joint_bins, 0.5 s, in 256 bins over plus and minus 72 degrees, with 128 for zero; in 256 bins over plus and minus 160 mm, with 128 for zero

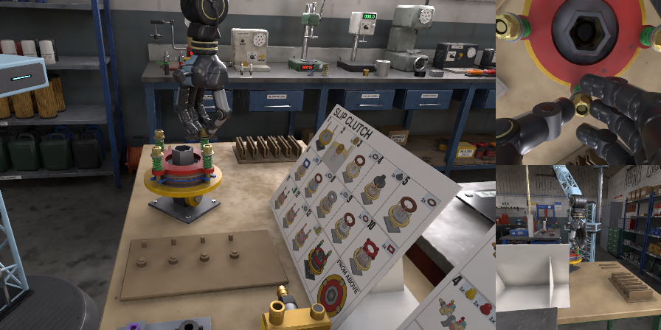R joints 13 43 42 107 -39 46 -112, 664 201 1031, -1 0 -100, -96 30 1, 14, tips 0 -16 173, 30 9 174, 0 22 178, -30 9 174. Torso joints 623. Base. Camera 991 -570 1308, -24 88 -41, 96 28 4

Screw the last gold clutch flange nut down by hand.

112 121 106 128 149 121 205 1 128 129 129 128 128 128 128 126 128 128 128 128 128 128 128 128
